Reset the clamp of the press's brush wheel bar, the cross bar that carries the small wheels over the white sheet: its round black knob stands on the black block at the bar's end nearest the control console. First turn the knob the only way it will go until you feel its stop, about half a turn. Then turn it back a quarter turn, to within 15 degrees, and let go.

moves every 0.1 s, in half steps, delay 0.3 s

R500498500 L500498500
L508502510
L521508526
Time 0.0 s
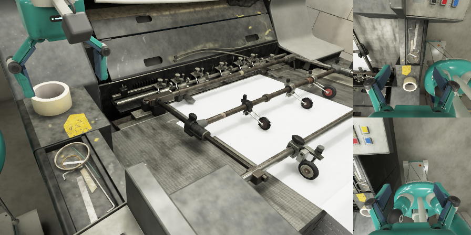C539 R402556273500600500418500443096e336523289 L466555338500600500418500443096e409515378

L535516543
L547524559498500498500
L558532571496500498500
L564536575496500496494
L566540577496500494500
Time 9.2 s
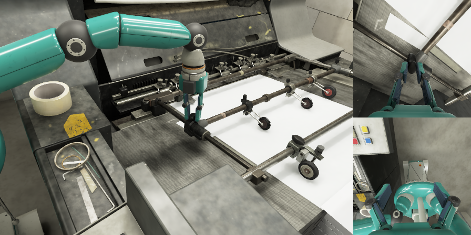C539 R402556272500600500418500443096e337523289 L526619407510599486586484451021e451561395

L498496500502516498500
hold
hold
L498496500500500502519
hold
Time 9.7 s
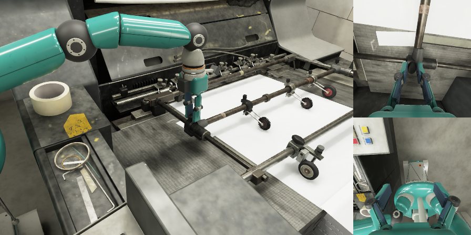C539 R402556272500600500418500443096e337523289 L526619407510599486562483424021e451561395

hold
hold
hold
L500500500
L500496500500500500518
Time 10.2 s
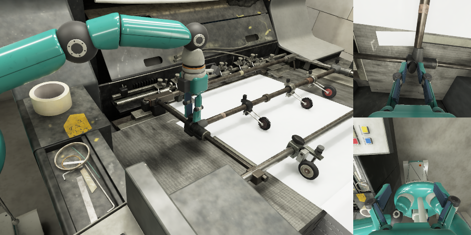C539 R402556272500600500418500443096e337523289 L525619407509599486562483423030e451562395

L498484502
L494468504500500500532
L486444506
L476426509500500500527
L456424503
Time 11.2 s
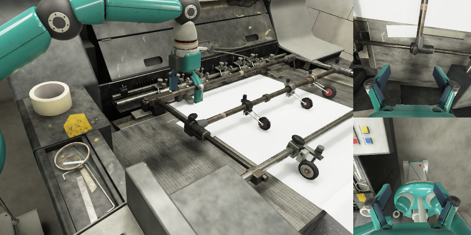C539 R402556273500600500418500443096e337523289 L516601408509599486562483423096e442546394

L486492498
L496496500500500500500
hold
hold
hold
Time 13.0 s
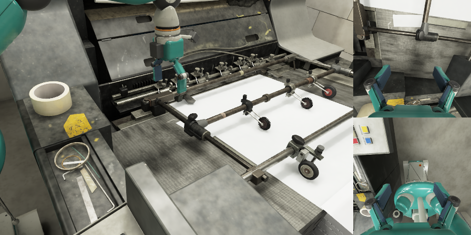C539 R402556273500600500418500443096e337523289 L506594406510599486562483423096e432533393

hold
hold
hold
hold
hold
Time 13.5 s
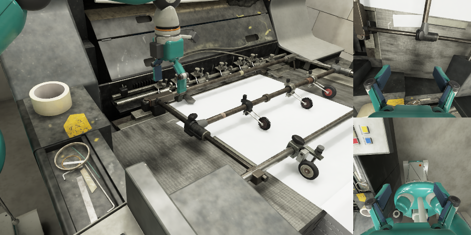C539 R402556273500600500418500443096e337523289 L506594406510599486562483423096e432533393

done
